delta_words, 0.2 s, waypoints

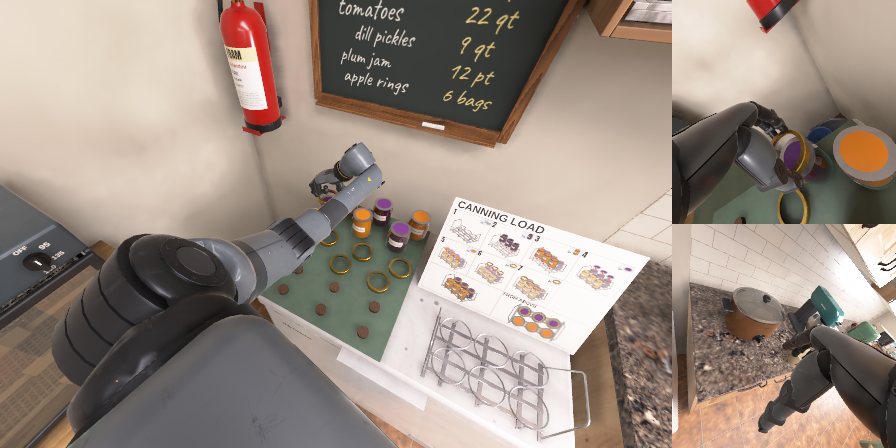R 626 298 -112, 2 100 0, 97 -2 25, 96, tips 17 -13 122, 29 106 123, 6 107 125, -18 107 121. L -25 605 667, -1 100 -1, 88 1 -47, 66, tips 17 -7 123, 27 -89 124, 6 -89 125, -14 -42 56. Base. Camera 741, 0 75 66, 100 0 0

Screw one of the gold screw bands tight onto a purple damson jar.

R near 1 L right 1 down 16 away 2 tipaway 0 close 14t501484499i499507500m500509499r500500500 B500500500
